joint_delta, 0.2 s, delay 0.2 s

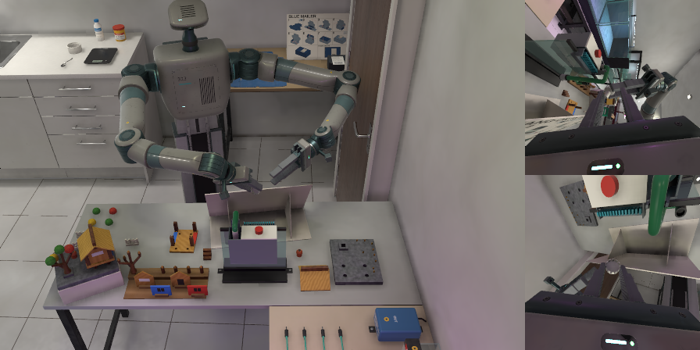R joints 85 11 -79 63 118 -79 -101, 659 109 354, -30 59 -75, -54 -75 -37, 33. L joints 74 65 -85 107 -28 25 24, 646 188 372, 39 -89 -25, 26 -16 95, 38. Torso joints 810. Base. Camera 1949 -186 1491, -75 19 -63, 26 96 -2

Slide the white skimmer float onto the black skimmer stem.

R537557446656383560478467 L579481373558512342686500 B500500500
